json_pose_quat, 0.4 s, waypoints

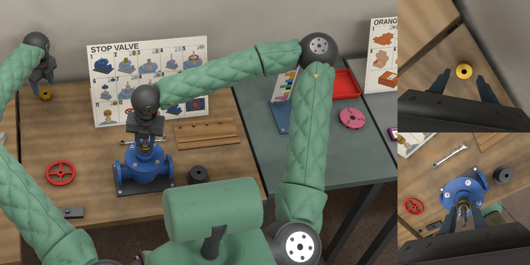R 576 22 980, 0 0 -100, -38 -93 0, 33. L 1005 291 842, 1 0 -100, 59 -80 0, 62. Base. Camera -459 309 2437, 56 -25 -79, -29 -95 10
{"right": {"position": [0.576, 0.022, 0.980], "rotation": [0.002, 0.981, -0.192, 0.001], "gripper": 0.033}, "left": {"position": [1.005, 0.291, 0.842], "rotation": [0.001, -0.950, -0.313, -0.004], "gripper": 0.062}, "base": [0.000, 0.000, 0.000]}

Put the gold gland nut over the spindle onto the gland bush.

{"right": {"position": [0.577, 0.023, 0.979], "rotation": [-0.002, 0.981, -0.193, 0.000]}, "left": {"position": [1.005, 0.289, 0.819]}}
